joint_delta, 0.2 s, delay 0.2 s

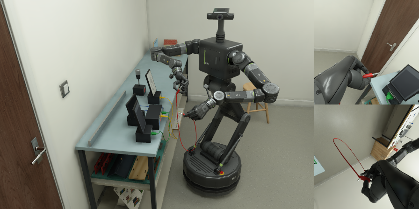R joints 86 27 -88 111 64 -38 -77, 466 101 303, 82 48 -32, -57 66 -49, 1, tips 18 35 106, 19 56 108, 7 46 62, -10 43 56, -22 42 51. L joints 37 67 -49 113 17 -34 125, 549 274 239, 54 -66 -52, -80 -60 -7, 0, tips 13 -37 124, 16 -58 126, 7 -45 63, -10 -43 56, -22 -42 50. Torso joints 364. Base. Camera 1470 1346 1078, -49 -73 -47, -82 58 -5

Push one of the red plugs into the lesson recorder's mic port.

R500500500500501500499499t501510495i502489493m500500500r500500500l500500500 L501500500500501500499500t506473488i506529485m500500500r500500500l500500500 B500500500
